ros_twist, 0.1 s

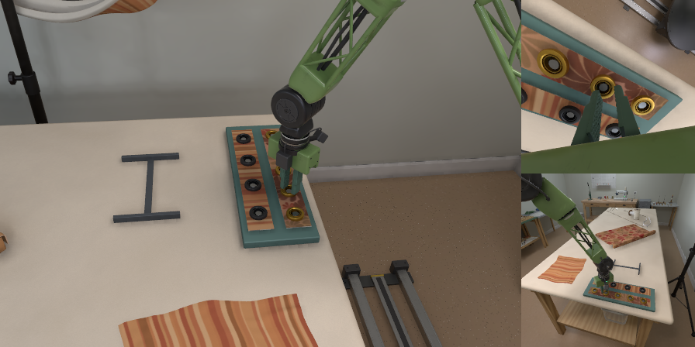R 740 -77 39, 0 0 -100, -98 20 0, 22. Base. Camera 418 741 784, 34 -70 -62, -88 -47 4

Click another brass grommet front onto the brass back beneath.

twist: {linear: {x: 0.010, y: -0.020, z: -0.036}, angular: {x: 0.00, y: 0.00, z: 0.00}}
gripper: {position: 0.022}
cmd_vel: {linear: {x: 0.000, y: 0.000}, angular: {z: 0.00}}
